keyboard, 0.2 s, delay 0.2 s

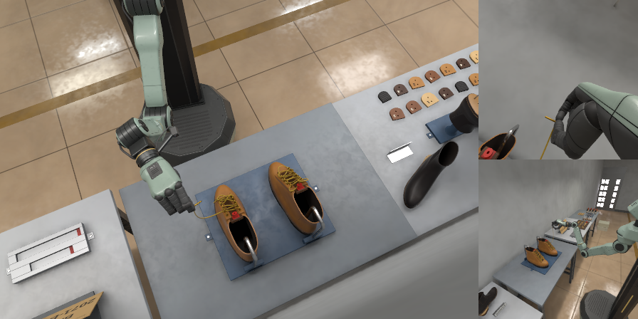R -142 913 244, 49 67 -56, 28 -73 -62, 0, tips 22 48 129, 25 65 131, 8 53 79, -13 51 70. Camera 1236, -2 92 39, 100 2 0

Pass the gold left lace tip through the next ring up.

> d8 f41 w3 k3 e4 j3
